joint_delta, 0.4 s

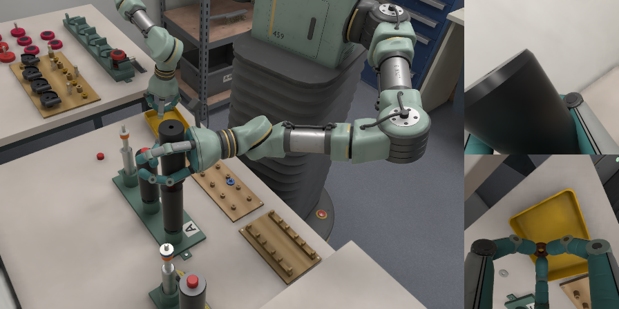R joints 85 62 -117 136 -147 93 134, 320 -310 58, 3 -14 -99, -16 98 -14, 17, tips 0 -17 133, 14 8 132, -15 9 133. L joints 85 32 -102 101 -14 -45 -146, 684 8 321, 83 -56 0, -56 -83 0, 27, tips 0 -13 123, 21 -18 149, -21 -11 147. Torso joints 325. Base. Camera 1047 434 871, -61 -39 -69, -59 81 7

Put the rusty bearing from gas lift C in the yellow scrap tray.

R480496498488486487506485t500506497i494497496m508495494 L503500498501506500498505t499485487i502510500m502514497 B500500500
